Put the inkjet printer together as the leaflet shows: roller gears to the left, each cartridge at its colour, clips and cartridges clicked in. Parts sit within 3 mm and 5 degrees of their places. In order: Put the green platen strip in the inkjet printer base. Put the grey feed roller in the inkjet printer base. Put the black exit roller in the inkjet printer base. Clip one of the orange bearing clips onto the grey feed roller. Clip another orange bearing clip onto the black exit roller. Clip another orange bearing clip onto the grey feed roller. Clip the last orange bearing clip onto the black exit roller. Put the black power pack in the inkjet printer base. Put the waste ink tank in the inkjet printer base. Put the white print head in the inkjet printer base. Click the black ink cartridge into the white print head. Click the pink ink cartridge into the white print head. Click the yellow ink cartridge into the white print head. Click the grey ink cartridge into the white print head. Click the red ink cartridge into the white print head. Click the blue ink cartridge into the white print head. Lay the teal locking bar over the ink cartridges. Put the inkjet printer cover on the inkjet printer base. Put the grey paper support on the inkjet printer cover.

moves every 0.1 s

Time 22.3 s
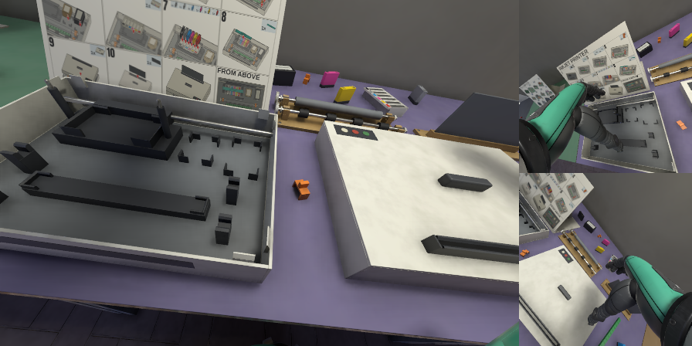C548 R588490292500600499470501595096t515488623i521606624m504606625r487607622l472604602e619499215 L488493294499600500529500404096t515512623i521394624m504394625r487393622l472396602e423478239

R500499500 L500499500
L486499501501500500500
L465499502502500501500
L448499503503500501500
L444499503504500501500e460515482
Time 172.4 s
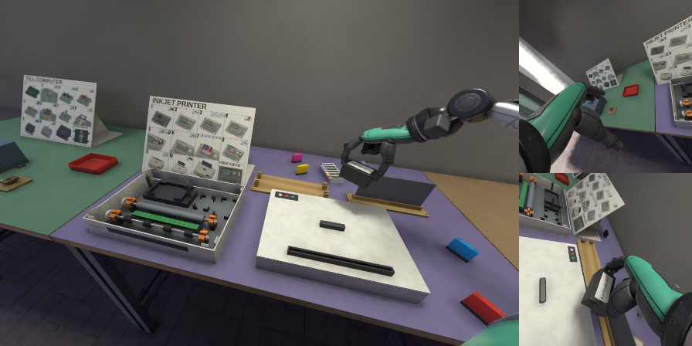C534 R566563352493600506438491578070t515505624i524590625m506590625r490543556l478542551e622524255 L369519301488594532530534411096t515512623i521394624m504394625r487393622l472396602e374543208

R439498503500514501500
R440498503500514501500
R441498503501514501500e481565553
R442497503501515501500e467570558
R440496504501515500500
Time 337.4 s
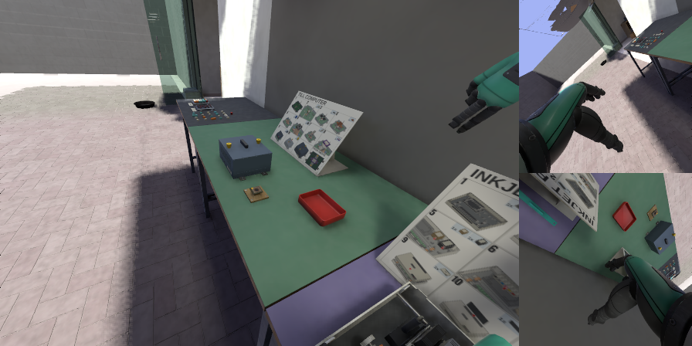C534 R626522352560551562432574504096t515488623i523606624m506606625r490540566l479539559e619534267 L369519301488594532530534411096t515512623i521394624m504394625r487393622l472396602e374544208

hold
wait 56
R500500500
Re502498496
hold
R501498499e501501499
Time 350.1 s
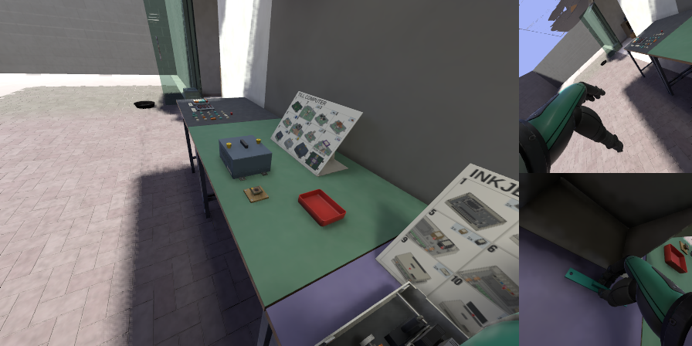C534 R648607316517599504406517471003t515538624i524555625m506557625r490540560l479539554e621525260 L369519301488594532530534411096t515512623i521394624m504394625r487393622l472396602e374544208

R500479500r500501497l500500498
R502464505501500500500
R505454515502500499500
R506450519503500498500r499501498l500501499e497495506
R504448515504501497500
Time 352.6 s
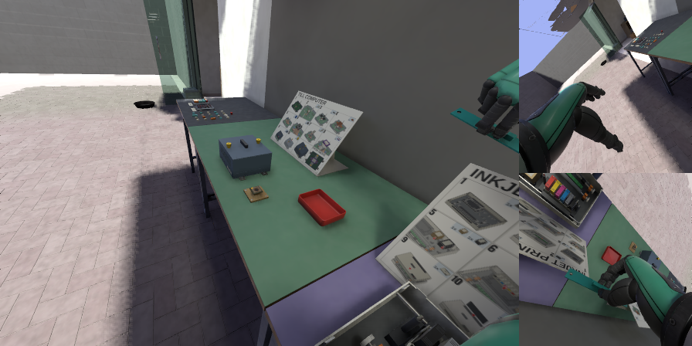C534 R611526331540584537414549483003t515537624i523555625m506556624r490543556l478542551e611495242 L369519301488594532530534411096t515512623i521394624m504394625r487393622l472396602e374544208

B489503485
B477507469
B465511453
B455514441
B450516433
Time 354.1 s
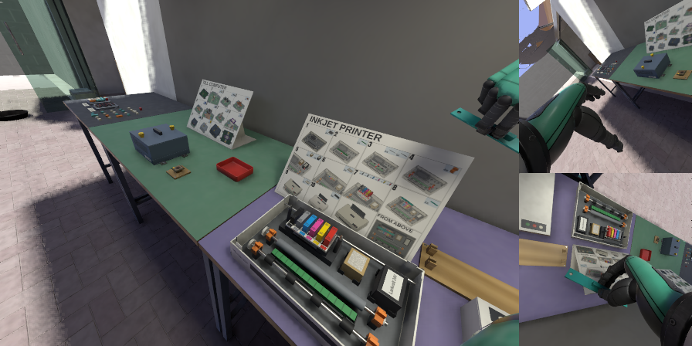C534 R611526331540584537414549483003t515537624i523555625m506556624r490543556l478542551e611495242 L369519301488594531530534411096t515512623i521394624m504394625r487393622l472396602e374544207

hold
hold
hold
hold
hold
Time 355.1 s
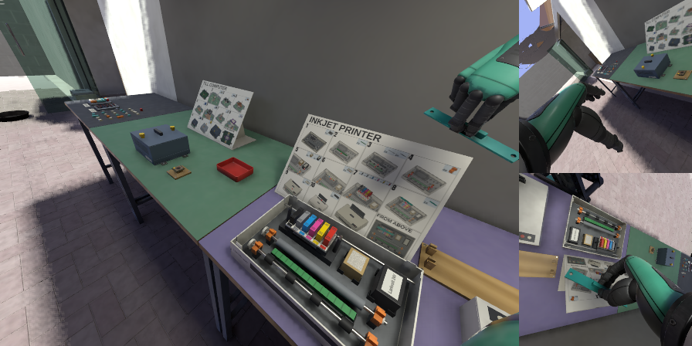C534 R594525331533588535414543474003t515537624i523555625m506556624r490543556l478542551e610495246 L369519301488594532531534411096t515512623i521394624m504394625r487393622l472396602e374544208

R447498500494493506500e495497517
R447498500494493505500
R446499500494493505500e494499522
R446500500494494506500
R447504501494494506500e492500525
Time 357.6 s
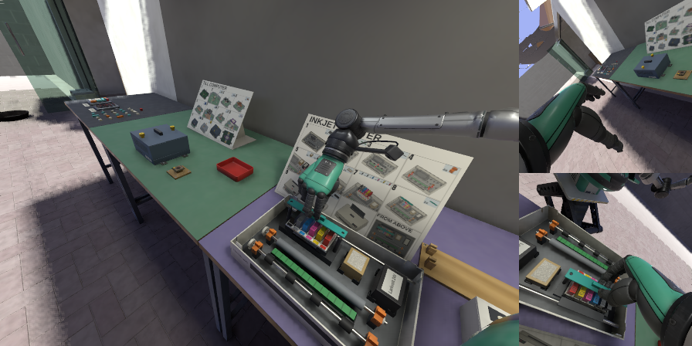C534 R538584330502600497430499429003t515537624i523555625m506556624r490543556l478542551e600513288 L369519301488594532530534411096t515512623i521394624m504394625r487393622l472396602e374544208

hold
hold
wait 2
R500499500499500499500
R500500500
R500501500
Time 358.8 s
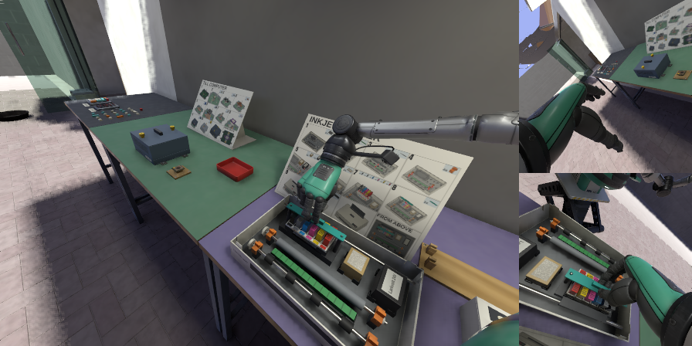C534 R538588330503600496430499429003t515537624i523555625m506556624r490543556l478542551e599513289 L369518301488594532530534411096t515512623i521394624m504394625r487393622l472396602e374544208

R500504500
hold
Rt501510497i499494497m500495498
Rt500503499i500498499m500499499
Rt500499500i500501500m500501500
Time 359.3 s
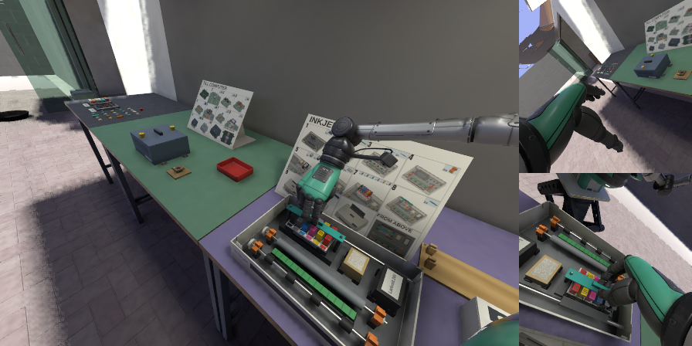C534 R538589330503600496430499429004t515537625i523555625m506556624r490543556l478542551e599514290 L369519301488594532530534411096t515512623i521394624m504394625r487393622l472396602e374544208

Rt500499500i500502500m500502500
Rt500498500i500503500m500502500
Rt500498500i500503500m500503500
Rt500497499i500503500m500504500
Rt500497500m500504501
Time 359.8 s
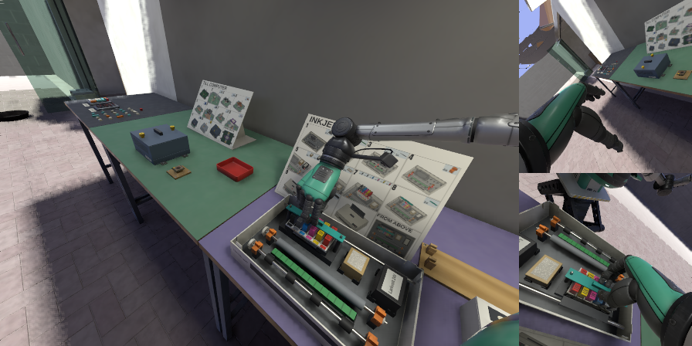C534 R538589330503600496430499429010t514534624i524559625m506559624r490543556l478542551e599514290 L369518301488594532530534411096t515512623i521394624m504394625r487393622l472396602e374544208

Rm500504501
hold
Ri500502500m500500501r500498504l501498502
Rt501500500m500498500r500499504l500499503
Ri500501500m500498500r500498507l501498506
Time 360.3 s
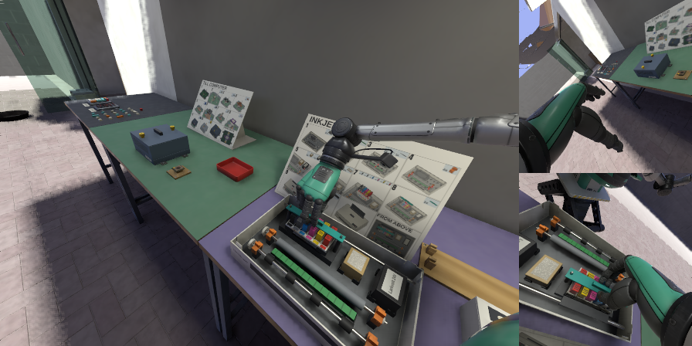C534 R538589330503600496430499429015t514532625i524561625m506562625r490542559l478540553e599514290 L369518301488594532530534411096t515512623i521394624m504394625r487393622l472396602e374544208

Rm500499500l500500504
Rr500500504
R500498500r500500502l500500502
R500492500r500500502
R500485500t500497500i500504500m500504500
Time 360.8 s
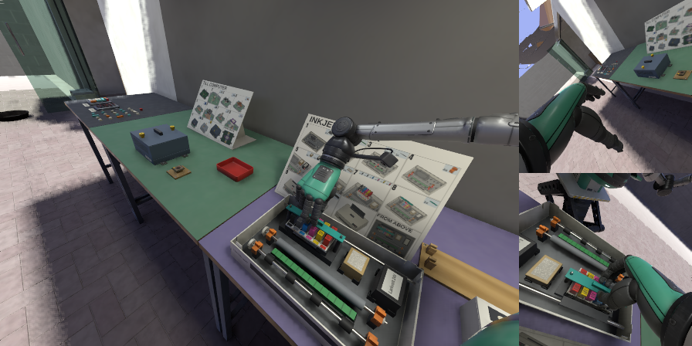C534 R538588330503600496430499429014t515532624i524561625m506561625r490541564l478540558e599514289 L369518301488594532530534411096t515512623i521394624m504394625r487393622l472396602e374544208

R500479500t500491500i500509500m500509500l501500501
R500477499t500486500i500514500m500514500r500499501
R500478500t500483500i500517500m500517500
R500483500499500500500t500482500i500518500m500518500l500499501
R500490500t500482500i500518500m500518500
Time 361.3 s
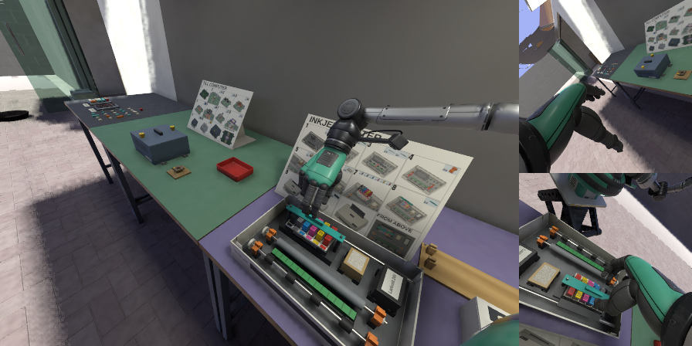C534 R538578330503600496430499429052t515514625i524581625m506581625r490540566l479540559e599511288 L369518301488594532530534411096t515512623i521394624m504394625r487393622l472396602e374544208

Rt500486500i500513500m500513500
hold
hold
B500501499
B499504494
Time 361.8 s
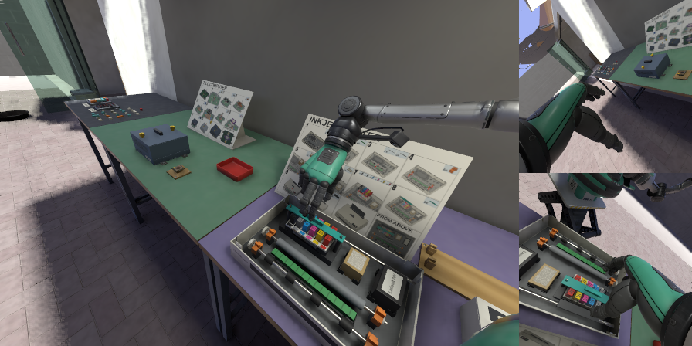C534 R538577330503600495430499429079t515500625i524594625m506593625r490540566l478539560e599511288 L369518301488594532530534411096t515512623i521394624m504394625r487393622l472396602e374544208

B497511485
B495519474
B494527463
B493534453
B492540445
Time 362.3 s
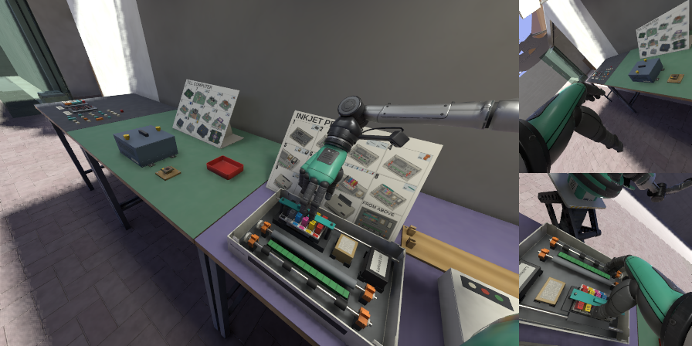C534 R538577330503600495430498429079t515499625i524594625m506593625r490540566l478539560e599511285 L369518301488594532530534411096t515512623i521394624m504394625r487393622l472396602e372544210

B491546437
B491550431
B490554426
B490556423
B490558421
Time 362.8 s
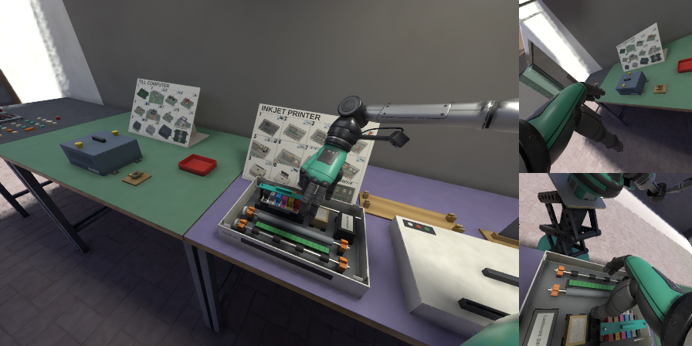C534 R538577330503600495430498429079t515499625i524594625m506593625r490540566l478539560e599511288 L369518301488594532530534411096t515512623i521394624m504394625r487393622l472396602e374544208

B490557422
B490556423
B490554426
B490550431
B491545438
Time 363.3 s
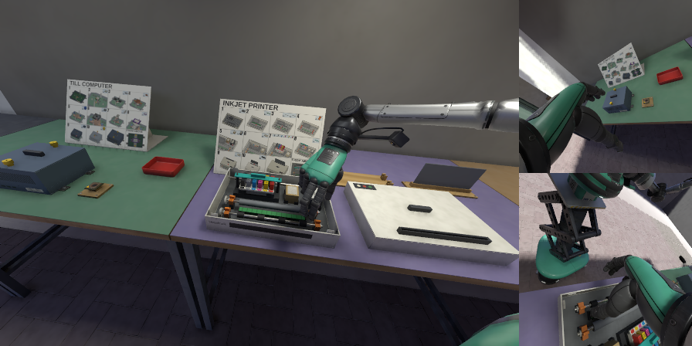C534 R538577330503600495430499429079t515499625i524594625m506593625r490540566l478539560e600511288 L369519301488594532530534411096t515512623i521394624m504394625r487393622l472396602e375544208

B492540445
B493534453
B494527463
B496519474
B497511485
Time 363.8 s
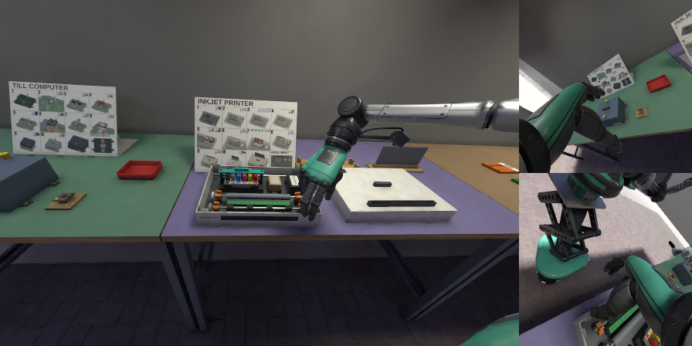C534 R538577330503600495430499429079t515499625i524594625m506593625r490540566l478539560e600511288 L369519301488594532531534411096t515512623i521394624m504394625r487393622l472396602e375544208

hold
hold
hold
hold
hold
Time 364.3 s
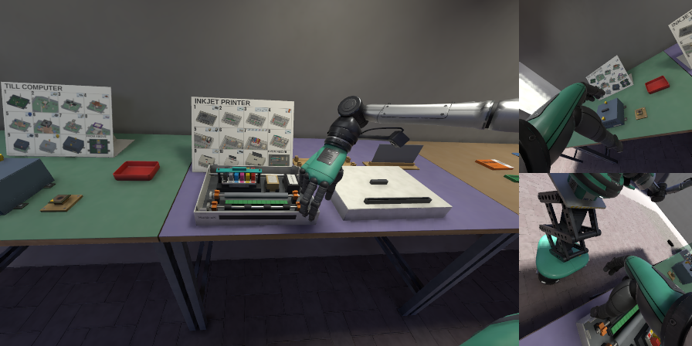C534 R538577330503600495430499429079t515499625i524594625m506593625r490540566l478539560e599511287 L369518301488594532530534411096t515512623i521394624m504394625r487393622l472396602e374544208

hold
hold
hold
R506499504500508500500
R511499508500516500500
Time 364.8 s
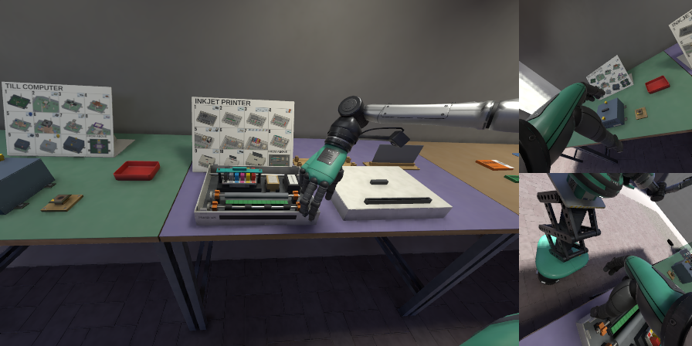C534 R539577330503600495427499431079t515500625i524594625m506594625r490540566l478539560e600512287 L369519301488594532530534411096t515512623i521394624m504394625r487393622l472396602e374544208

R514499509500519501500
R514499509500519501500
R514499510500520500500
R514499510501520500500
R514498510501519500500
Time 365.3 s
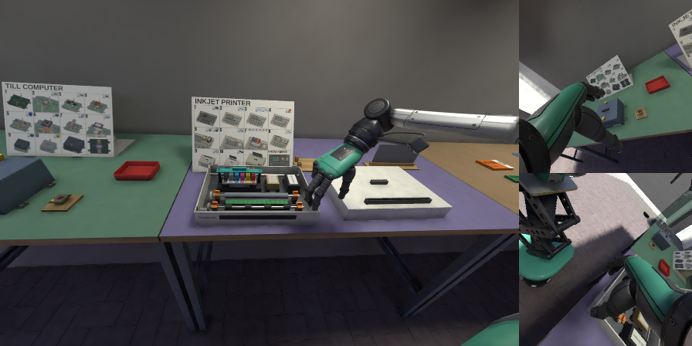C534 R545577335501600494409498458079t515500625i524594625m506594625r490540566l478539560e608517280 L369518301488594532530534411096t515512623i521394624m504394625r487393622l472396602e374544208

R514499509500519500500
R514499509500520500500
R513499510501520500500e512513487
R513499510501519500500
R514498509500519500500
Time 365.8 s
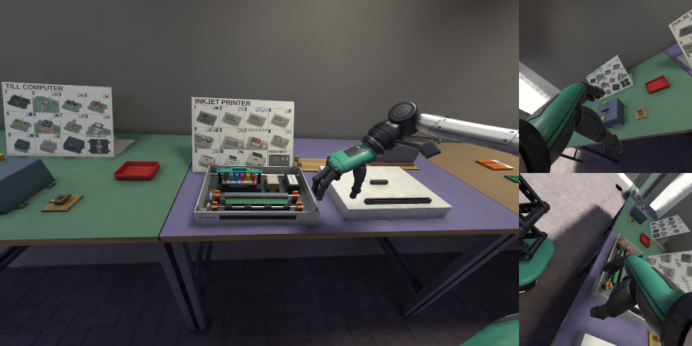C534 R553577341498600496400498495079t515500625i524594625m506594625r490540566l478539560e615524274 L369519301488594532530534411096t515512623i521394624m504394625r487393622l472396602e374544208

R514499509500519500500
R514499509500519499500
R513499509500519499500
R512499510500519500500
R513500510500520500500
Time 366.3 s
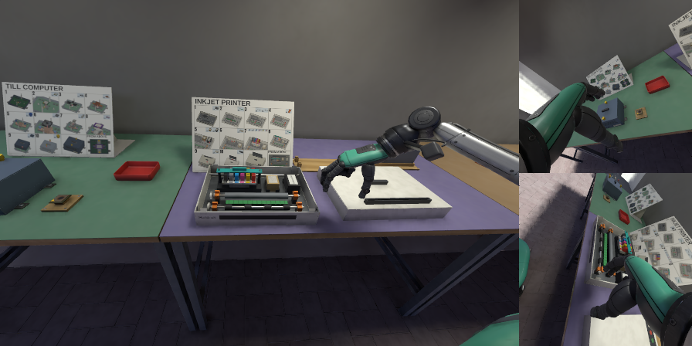C534 R559577345497600496404498526079t515500625i524594625m506594625r490540566l478539560e618546269 L369519301488594532530534411096t515512623i521394624m504394625r487393622l472396602e374544208

R515500509500520499500
R514499509501519499500
R514498509501519499500
R514499509500519499500
R514499510500520500500
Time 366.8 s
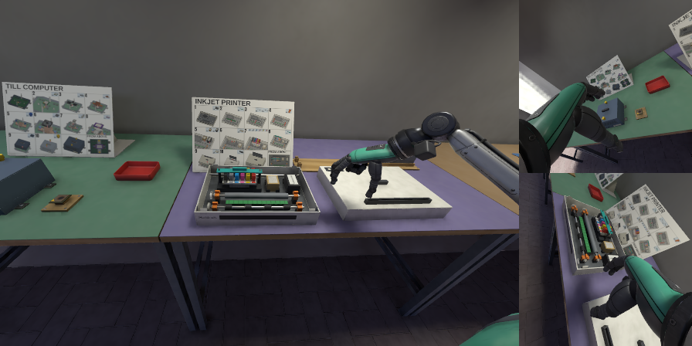C534 R567577351496600498421499561079t515500625i524594625m506594625r490540566l478539560e618557266 L369519301488594532530534411096t515512623i521394624m504394625r487393622l472396602e374544208

R513499510500520500500
R513499509500519499500
R514498509500519499500
R514498510501519500500
R514499510501519500500
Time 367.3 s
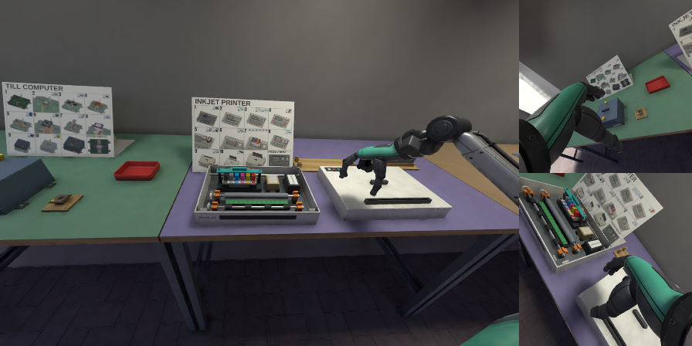C534 R575577356496600499447499585079t515500625i524594625m506594625r490540566l478539560e618559264 L369519301488594532530534411096t515512623i521394624m504394625r487393622l472396602e374544208

R513499509500519499500
R513499509500520499500
R513499510500520499500
R514499510500519500500
R514499509500519500500
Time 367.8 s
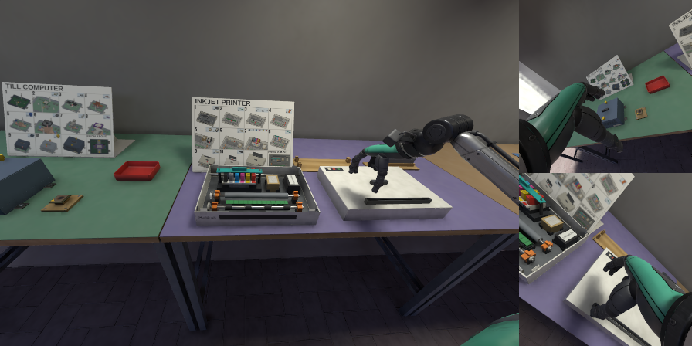C534 R582577362496600500479499598079t515500625i524594625m506594625r490540566l478539560e618558264 L369519301488594532530534411096t515512623i521394624m504394625r487393622l472396602e374544208

R514499509500519499500
R513499509500520499500
R513498510501520499500
R513499510501519499500
R514499510500519500500
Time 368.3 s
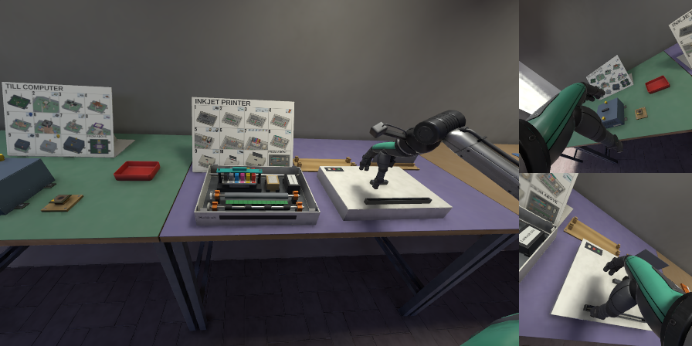C534 R589577367497600502514499599079t515500625i524594625m506594625r490540566l478539560e619553266 L369519301488594532530534411096t515512623i521394624m504394625r487393622l472396602e374544208

R514499510500519500500
R514498510500519499500
R513499509500519499500
R513499509500520500500
R513500509500520500500e494462510
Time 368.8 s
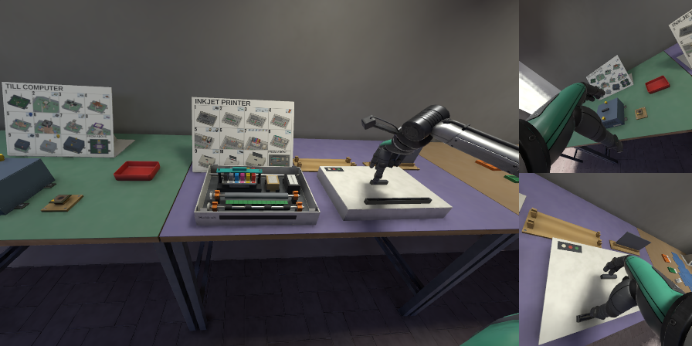C534 R596578372498600502548499588079t515500625i524594625m506594625r490540566l478539560e618537270 L369519301488594532530534411096t515512623i521394624m504394625r487393622l472396602e374544208

R514499510500520500500
R514500510500519500500
R514499510501519499500
R513500509500519499500
R513501510500519500500
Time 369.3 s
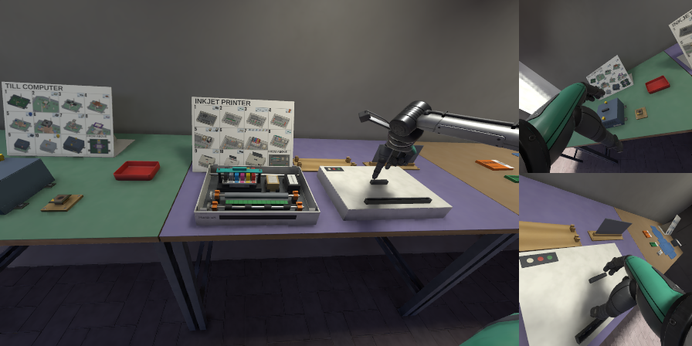C534 R603578377500600502575499566079t515500625i524594625m506594625r490540566l478539560e612521278 L369518301488594532530534411096t515512623i521394624m504394625r487393622l472396602e374544208

R513501510500519500500
R514502509500520500500
R513502509500520500500
R513504509500519499500
R512505509500519499500
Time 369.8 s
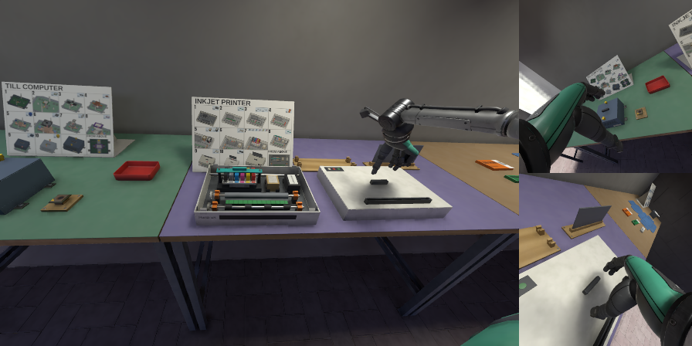C534 R609580381500600502592499539079t515500625i524594625m506594625r490540566l478539560e601516288 L369518301488594532530534411096t515512623i521394624m504394625r487393622l472396602e374544208

R511507508500520500500
R509510506500519500500
R506512503500514500500
R503512501500508499500
R501507500
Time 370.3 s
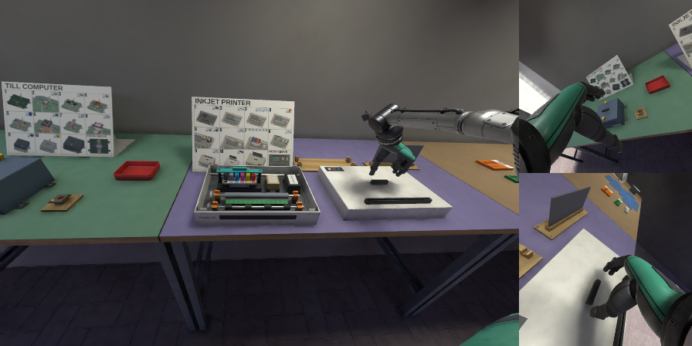C534 R614586384501600501600499509079t515500625i524594625m506594625r490540566l478539560e592519297 L369519301488594532530534411096t515512623i521394624m504394625r487393622l472396602e374544208

hold
hold
hold
hold
R500512501500500501500
R499523501
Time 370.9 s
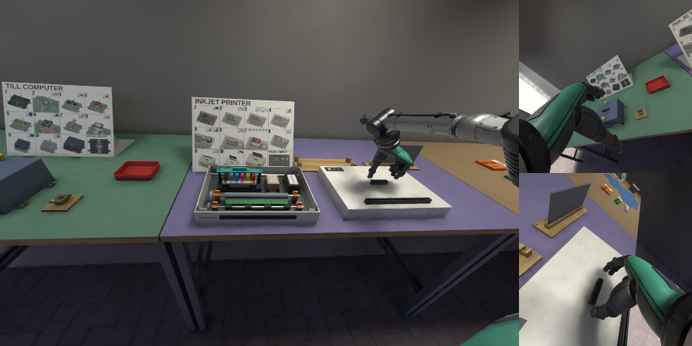C534 R613591385501600501600499508079t515500625i524594625m506594625r490540566l478539560e591520298 L369518301488594532530534411096t515512623i521394624m504394625r487393622l472396602e374544208

R499522501
R499511501
R500503500
hold
hold
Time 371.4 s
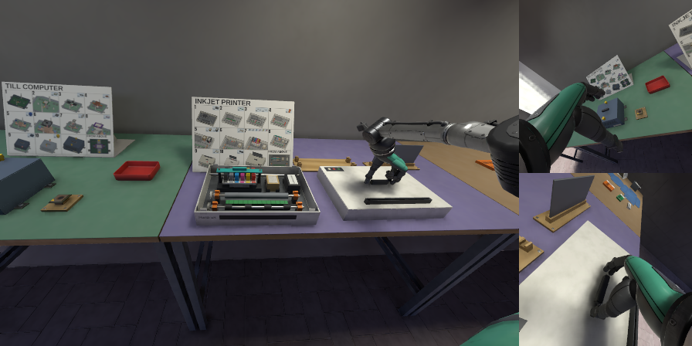C534 R613595385501600501600499509079t515500625i524594625m506594625r490540566l478539560e590523299 L369518301488594532530534411096t515512623i521394624m504394625r487393622l472396602e374544208

Rt500504500i500495500m500495500
hold
Ri500495500m500495500
Rt500503500i500495500m500495500
Rt500503500i500495500m500495500
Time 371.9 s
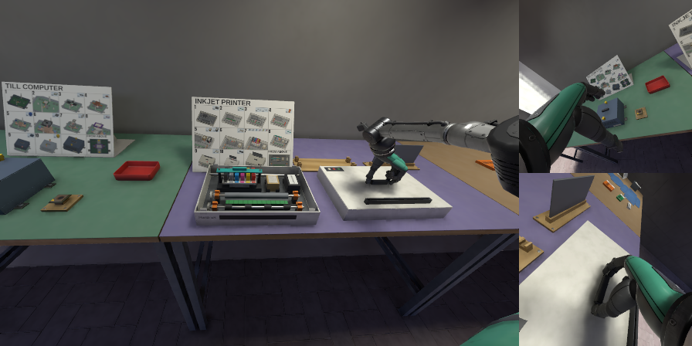C534 R613595385501600501600499508068t515504625i524587625m506587625r490540566l478539560e590523299 L369518301488594532530534411096t515512623i521394624m504394625r487393622l472396602e374544208

Rt500503500i500495500m500495500
Rt500503500i500495500m500495500
Rt500504500i500499500m500501500
Ri500501500m500501500
Rt500502500i500498500m500498500
Rt500509500i500493500m500493499r500501498l500501498
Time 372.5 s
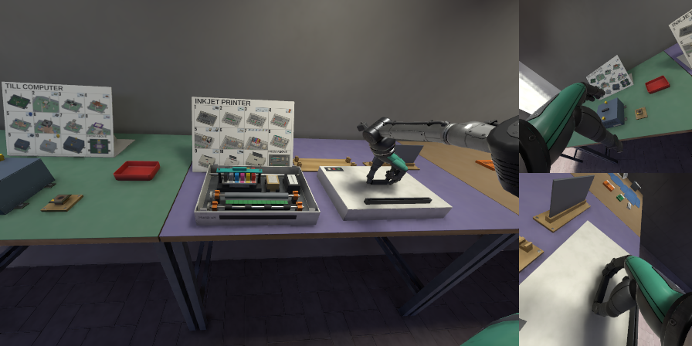C534 R613595385501600501600499508062t515508625i524584625m506585625r490540566l478539560e590523299 L369519301488594532530534411096t515512623i521394624m504394625r487393622l472396602e374544208

Rt501516499i499489499m500489498r500500497l501500497
Rt501518498i499489499l501501497
Rt501519498i499489499m500489498r500500497l501501497
Rr500500497
Rr500500497l500500498
Rr500500497l500500498
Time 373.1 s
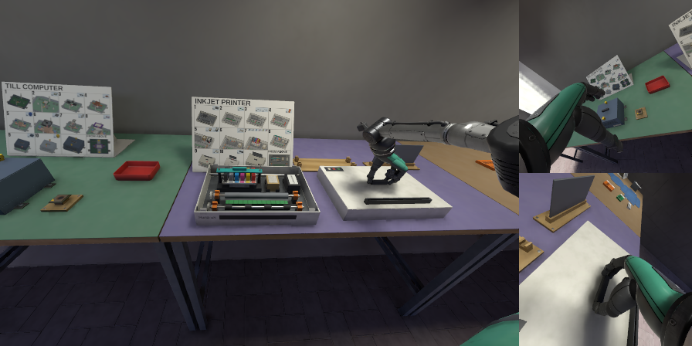C534 R613595385501600501600499509058t515509624i524581625m506583625r490540561l479540555e590523299 L369518301488594532530534411096t515512623i521394624m504394625r487393622l472396602e374544208

R500492499
R500480499t502518498r500501497l500501498
R500470500500496500500
R498465499500489500500i499499500m500487497l500501498
R497464498500483500500t498517498m500486497r500501499
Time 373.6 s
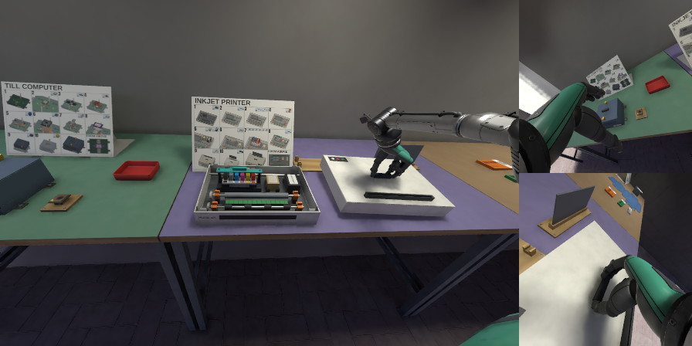C534 R613588385500600501599500513053t518511624i524574625m506584626r490541558l479541552e593519296 L369518301488594531530534411096t515512623i521394624m504394625r487393622l472396602e374544208

R495466497500481500500
R492469496500480500500
R489472495500480500500t498516498m501486497r499501499
R485473494500481500500
R483474493500481500500
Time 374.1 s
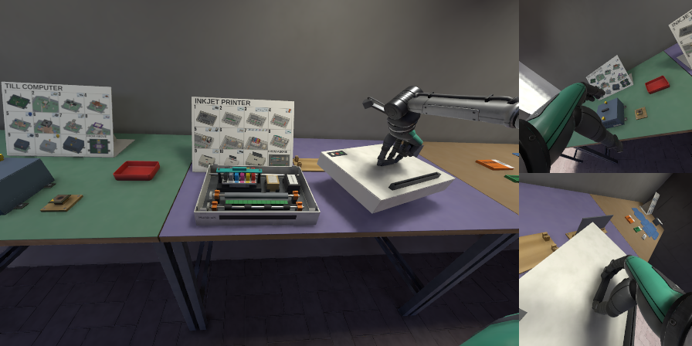C534 R608572383500600502588499548053t516511624i524575625m506584626r490542556l478542551e603514285 L369518301488594531530534411096t515512623i521394624m504394625r487393622l472396602e374544208

R480477491500481500500
R478481490500481501500
R476484490499481501500
R475486490499481500500t498516498r500501499
R474489489500481500500
